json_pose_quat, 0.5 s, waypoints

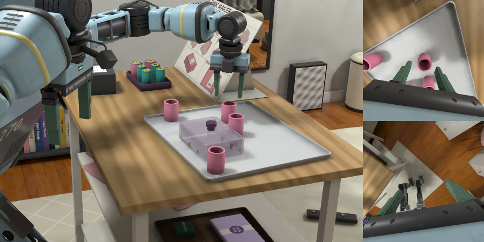R 360 -240 288, 0 0 -100, 0 -100 0, 110. L 493 539 97, 0 1 -100, 100 2 0, 60. Base. Camera 805 -1110 698, -25 89 -38, 96 28 2
{"right": {"position": [0.360, -0.240, 0.288], "rotation": [0.000, -1.000, 0.000, -0.001], "gripper": 0.110}, "left": {"position": [0.493, 0.539, 0.097], "rotation": [0.003, -0.700, -0.714, -0.005], "gripper": 0.060}, "base": [0.000, 0.000, 0.000]}

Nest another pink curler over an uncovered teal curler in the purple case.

{"right": {"position": [0.360, -0.239, 0.288]}, "left": {"position": [0.497, 0.535, 0.092], "rotation": [0.003, -0.699, -0.715, -0.005]}}
